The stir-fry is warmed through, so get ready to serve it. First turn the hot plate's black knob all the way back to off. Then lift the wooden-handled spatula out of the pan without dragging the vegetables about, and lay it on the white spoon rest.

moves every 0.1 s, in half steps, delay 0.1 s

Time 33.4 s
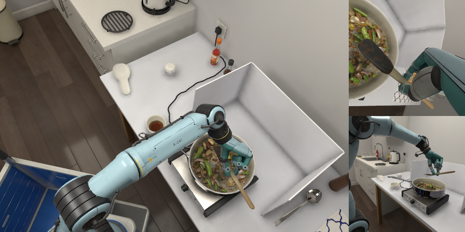C559 R557728328496576435595522520003t520542648i520572649m508554575r488551567l474550560e446666290

hold
hold
hold
hold
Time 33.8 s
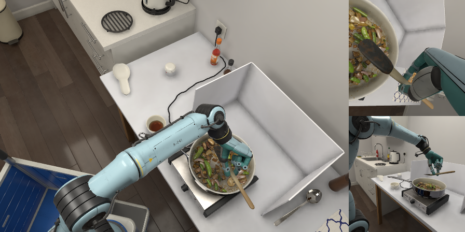C559 R557728328496576435595522520003t520542648i520572649m508554575r488551567l474550560e446666290

hold
hold
R482498519502498499500
R465498539502496499500
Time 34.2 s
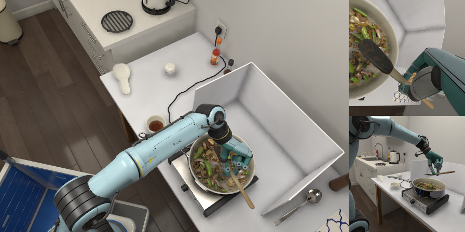C559 R557728328496576436595522520003t520542648i520572649m508554575r488551567l474550560e446666290

R441496568504494499500
R424496585504492499500
R412498599506492498500
R406500604506492498500t501522492
